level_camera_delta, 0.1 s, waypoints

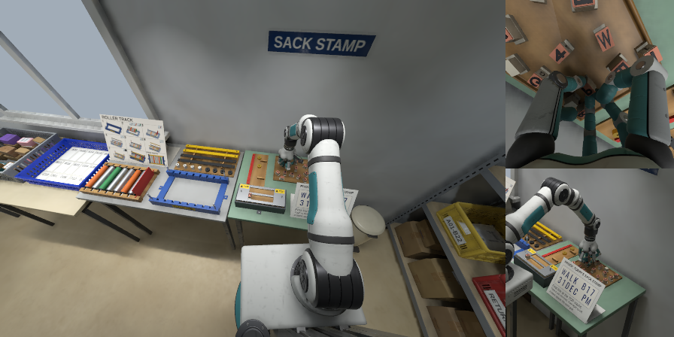R 205 817 685, 0 100 0, -96 0 27, 16, tips 0 -24 147, 26 -9 109, 7 10 147, -7 10 146, -26 -8 108. Base. Camera 851, 0 78 62, 100 0 0

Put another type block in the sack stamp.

R490480490500500500486t500508496i500500501m495494496r505493496l500500500 B500500500
